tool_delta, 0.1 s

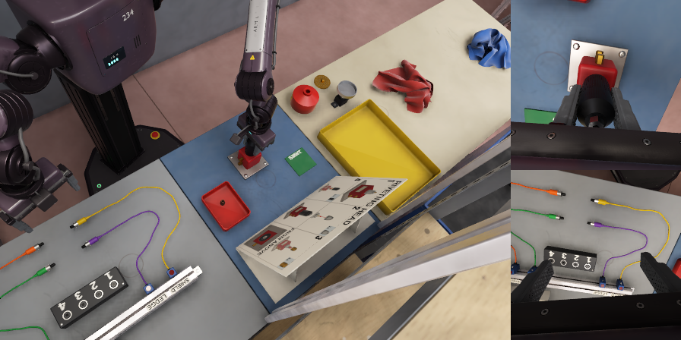R -329 762 255, 0 100 0, 60 0 80, 110. L 118 956 538, 0 100 0, -66 0 75, 36. Base. Camera 1061, 12 90 43, 99 -13 0

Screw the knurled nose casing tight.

R500500500500500500500 L499501500500500558490 B500500500
